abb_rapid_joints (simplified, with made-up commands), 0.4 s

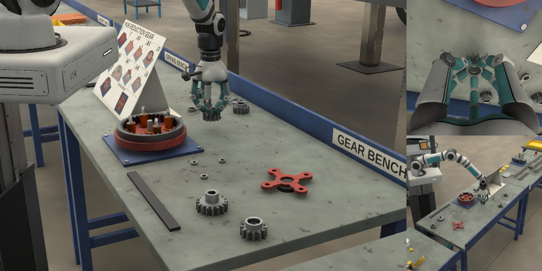R joints -68 67 69 0 43 -21, 310 604 74, 0 0 -100, 3 100 0, 29, tips 0 -22 145, 21 -7 145, 14 18 145, -14 19 145, -21 -7 145. Torso joints 864. Base. Camera 544 -899 584, -16 92 -37, 99 16 -2
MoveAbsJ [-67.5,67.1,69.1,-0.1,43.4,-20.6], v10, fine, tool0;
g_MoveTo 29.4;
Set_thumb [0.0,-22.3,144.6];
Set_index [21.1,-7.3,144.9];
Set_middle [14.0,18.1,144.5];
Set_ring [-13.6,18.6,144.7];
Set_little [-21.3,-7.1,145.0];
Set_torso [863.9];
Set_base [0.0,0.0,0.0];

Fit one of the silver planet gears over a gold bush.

MoveAbsJ [-70.2,52.0,89.2,-0.1,38.8,-20.3], v300, fine, tool0;
g_MoveTo 14.8;
Set_thumb [0.0,-12.2,140.0];
Set_index [6.1,-1.3,137.0];
Set_middle [4.6,6.5,136.7];
Set_ring [-4.4,5.9,136.1];
Set_little [-5.5,-1.5,136.4];
Set_base [0.0,0.1,0.0];
